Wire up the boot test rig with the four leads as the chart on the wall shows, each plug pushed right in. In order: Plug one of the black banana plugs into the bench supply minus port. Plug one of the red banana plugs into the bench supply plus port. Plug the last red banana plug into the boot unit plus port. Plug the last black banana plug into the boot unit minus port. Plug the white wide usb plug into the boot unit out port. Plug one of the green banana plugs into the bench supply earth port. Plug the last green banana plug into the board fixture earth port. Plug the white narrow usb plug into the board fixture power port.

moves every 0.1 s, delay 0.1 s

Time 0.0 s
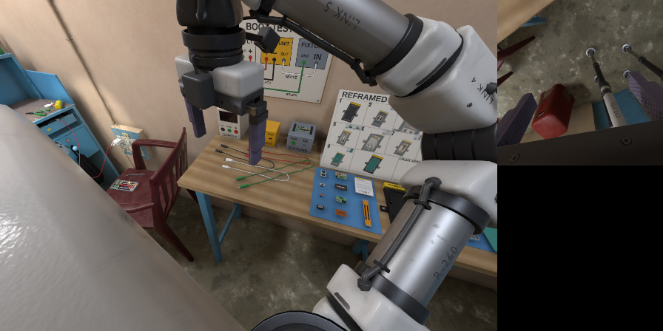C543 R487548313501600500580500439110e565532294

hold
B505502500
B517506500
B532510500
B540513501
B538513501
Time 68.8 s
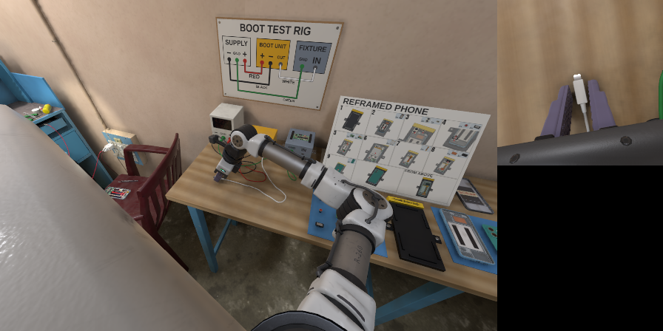C543 R467633378455588514530501595012e563594312

hold
hold
hold
R504489500499503499500
R510477501498507498500
R520466503497512497500e508473498
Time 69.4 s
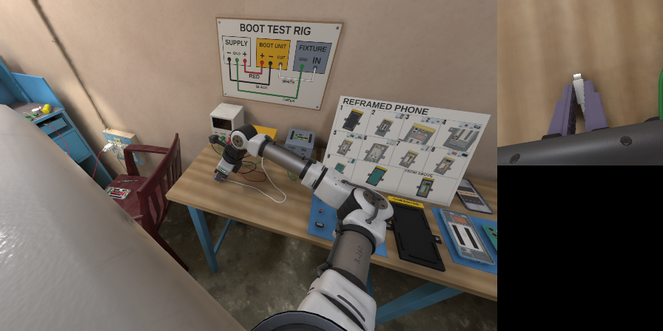C543 R468631378456589514533501595011e564591312

R529463503496517496500
R541466504496523495500
R551472505496528495500
R559479506496532495500
R563483506497535495500e521477478
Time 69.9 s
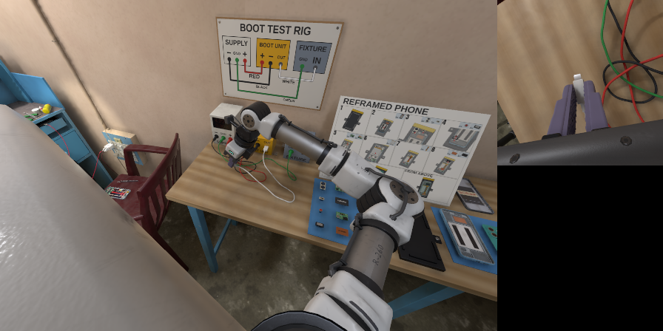C543 R488615380470593522565503576011e572578305

R565490506499537495500e521479476
R566497506501537496500e521482473
R567505506503538497500e520491473
R566510506504537498500e517498476
R561513507506536499500e515502478
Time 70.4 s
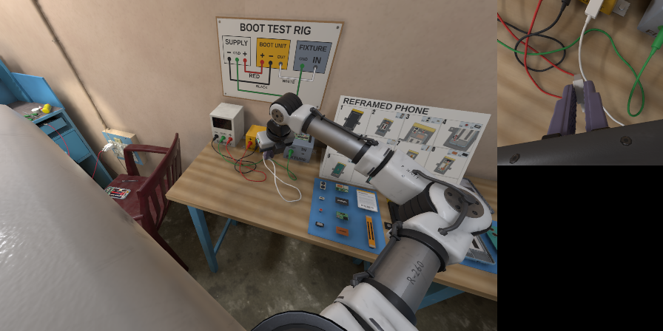C543 R521612383495594535598498520011e583571292

R556517509507533500500
R547518513507527500500
R537517517506522500500
R523515519505515500500
R511513518503508500500e496505507
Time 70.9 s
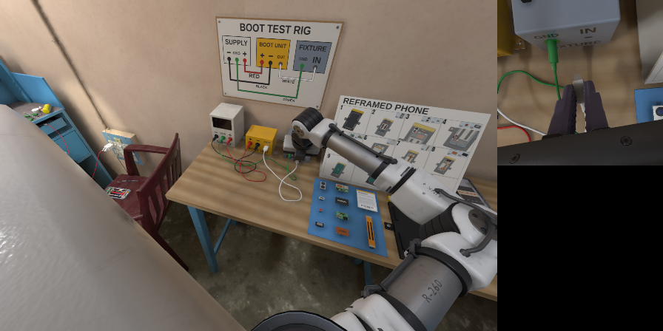C543 R546620389514589543596499471011e585576288

R504507512502503500500
hold
hold
hold
hold
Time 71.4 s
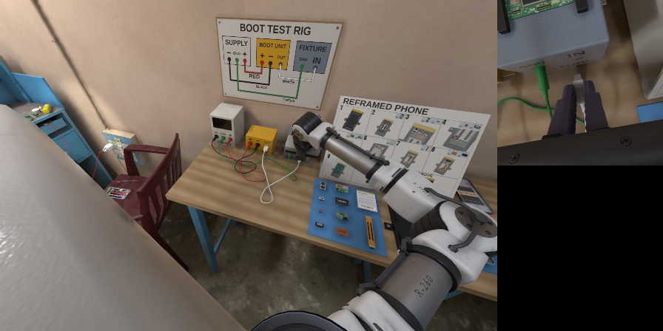C543 R547623394516588544594500466011e585577289

R503500502
R506500503501500499500
R506500504
R504500504
R503499505
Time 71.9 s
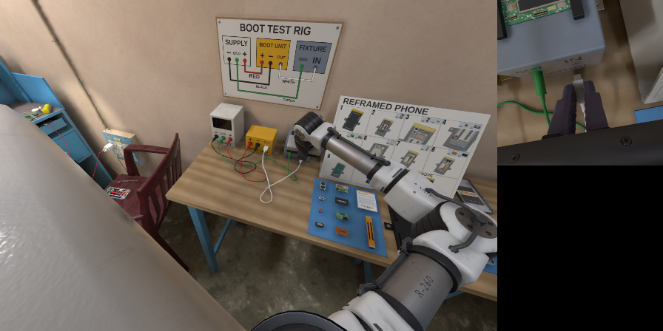C543 R549623394516588545594500466011e585577289

R502500505
R502500505
R502500505
R503500506501500500500
R503499507
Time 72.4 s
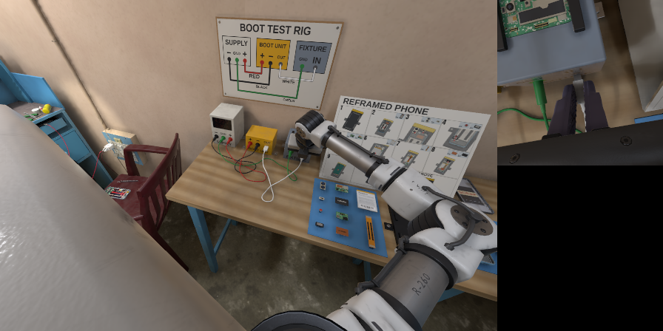C543 R550623397516588545594500466011e584578291

R504499508502501499500
R505499510503501499500
R505499509
R505499507503500499500
hold
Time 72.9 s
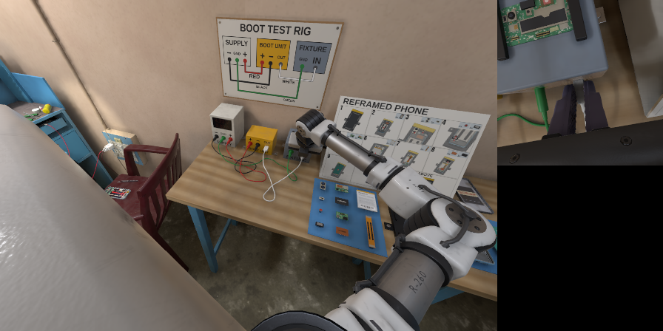C543 R551623399516588545594500466011e583578292

hold
R502500503501501499500
R500500501500500500510
R500501501500500500509
R500501501
hold
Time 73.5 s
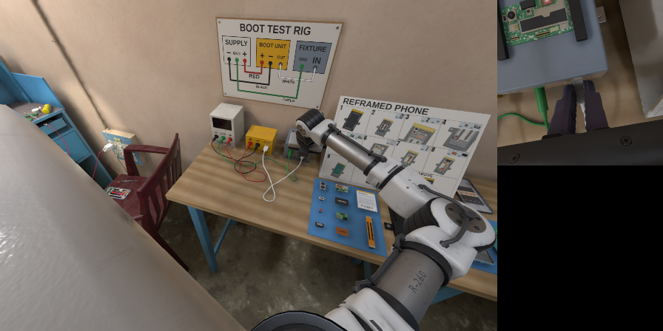C543 R551623399516588545594500466020e583578292

R499498499
R499491496
R498482492e503487495
R495472483e505482491
R491465474501500500500e508481485
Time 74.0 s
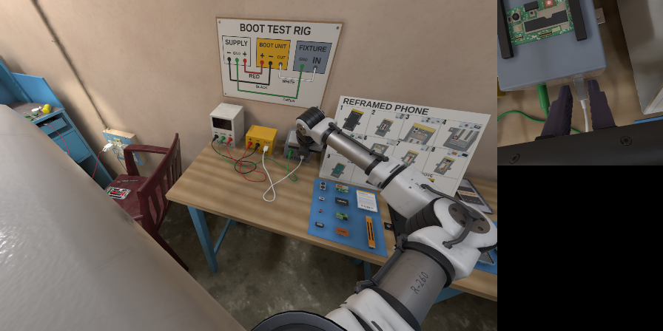C543 R550619397516588545594500466020e584574290

R489463465e510482480
R487461462502500499500e510480478
R488465465e508481480
R491472471e506484483
R495484483500501500500
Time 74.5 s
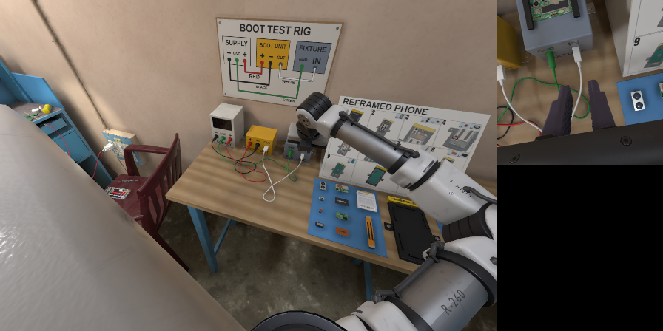C543 R545600380517586547594500466020e589565280

hold
hold
hold
hold
hold
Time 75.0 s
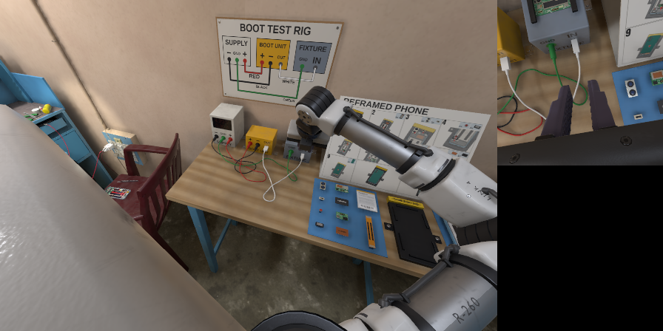C543 R544598377518586547594500466020e589564279

hold
hold
hold
hold
hold
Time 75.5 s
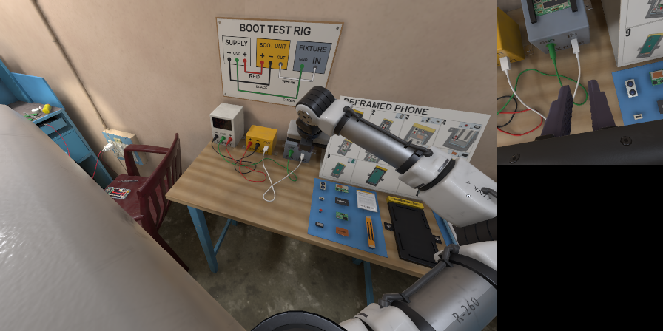C543 R544598377518586547594500466020e589564279

hold
hold
hold
hold
hold
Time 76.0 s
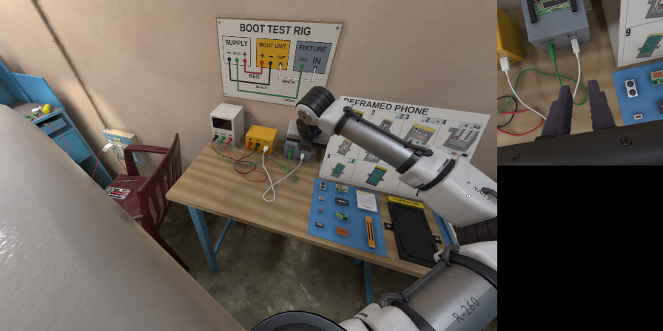C543 R544598377518586547594500466020e589564279

done
